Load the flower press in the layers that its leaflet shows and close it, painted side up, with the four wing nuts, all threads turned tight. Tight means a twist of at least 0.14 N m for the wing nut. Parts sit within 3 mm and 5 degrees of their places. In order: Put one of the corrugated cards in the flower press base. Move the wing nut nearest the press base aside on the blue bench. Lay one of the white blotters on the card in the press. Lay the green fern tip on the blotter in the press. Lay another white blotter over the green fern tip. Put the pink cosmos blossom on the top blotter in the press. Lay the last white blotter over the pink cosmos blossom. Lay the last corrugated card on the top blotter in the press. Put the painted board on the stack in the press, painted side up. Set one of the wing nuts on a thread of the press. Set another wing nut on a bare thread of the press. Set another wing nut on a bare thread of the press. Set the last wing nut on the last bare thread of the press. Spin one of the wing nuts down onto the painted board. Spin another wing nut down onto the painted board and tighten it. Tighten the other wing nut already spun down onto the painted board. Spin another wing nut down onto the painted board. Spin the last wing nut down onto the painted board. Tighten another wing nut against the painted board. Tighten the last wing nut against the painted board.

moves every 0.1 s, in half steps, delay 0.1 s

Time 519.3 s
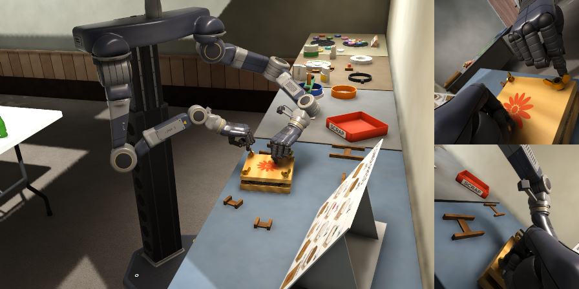C526 R521678614534594501594466504000t521544580i517548625m506544575r490540566l478539560e410668588 L545682593481597484572525565000t521456580i519460621m506456574r490460567l478461560e556625688

R532500514
R538498498
R535500477
R518500463
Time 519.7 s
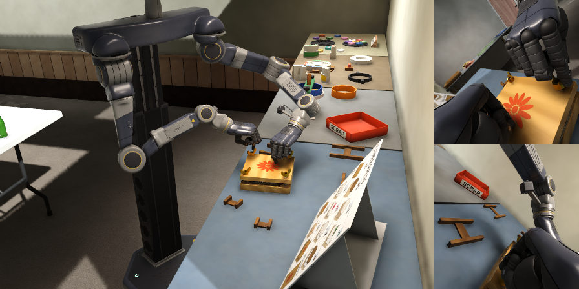C526 R527678615534594501594466504000t521544580i517546624m506544575r490540566l478539560e419666580 L545682593481597484571525565000t521456580i519460621m506456574r490460567l478461560e556625688

R498500456
R477502465e462506507
R463502479e452512525
R457500501i500499500
